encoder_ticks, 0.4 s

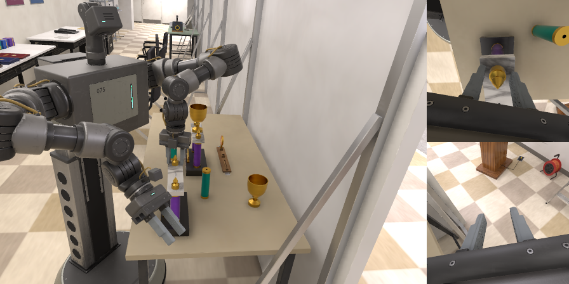R joints 111 43 -120 123 -57 -50 149, 616 -287 269, 82 -4 -57, 11 -97 22, 40. L joints 110 7 -104 133 -69 7 147, 350 72 207, 1 0 -100, 93 37 1, 40. Torso joints 727. Base. Camera 930 -713 786, -42 79 -45, 86 50 7
3308,2536,687,3453,1404,1481,3746,40,3299,2128,863,3561,1268,2122,3717,40,727,0,0,2048

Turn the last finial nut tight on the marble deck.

3308,2536,687,3453,1404,1481,3745,40,3299,2129,863,3562,1268,2122,3717,2,727,0,0,2048
